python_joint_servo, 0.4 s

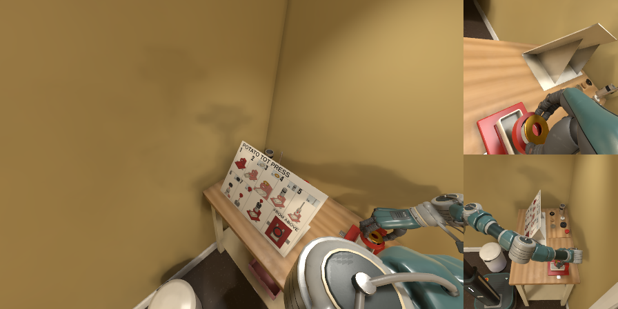R joints 88 135 -127 64 -32 74 58, -48 -623 110, 0 2 -100, 88 48 1, 43, tips 16 16 125, 24 74 125, 7 74 125, -10 43 56, -22 42 51. Torso joints 779. Base. Camera 110 -64 711, 57 -52 -64, -68 -73 0
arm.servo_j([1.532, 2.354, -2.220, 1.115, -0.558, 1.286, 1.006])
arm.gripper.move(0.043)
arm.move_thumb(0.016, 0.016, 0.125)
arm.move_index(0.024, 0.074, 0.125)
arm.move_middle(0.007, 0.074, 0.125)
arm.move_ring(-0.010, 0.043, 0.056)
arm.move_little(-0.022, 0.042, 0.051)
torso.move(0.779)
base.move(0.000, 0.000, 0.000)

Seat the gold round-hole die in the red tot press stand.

arm.servo_j([1.537, 2.350, -2.226, 1.107, -0.559, 1.287, 1.005])
arm.gripper.move(0.049)
arm.move_thumb(0.016, 0.013, 0.125)
arm.move_index(0.024, 0.077, 0.125)
arm.move_middle(0.006, 0.077, 0.125)
arm.move_ring(-0.010, 0.043, 0.055)
arm.move_little(-0.021, 0.042, 0.051)
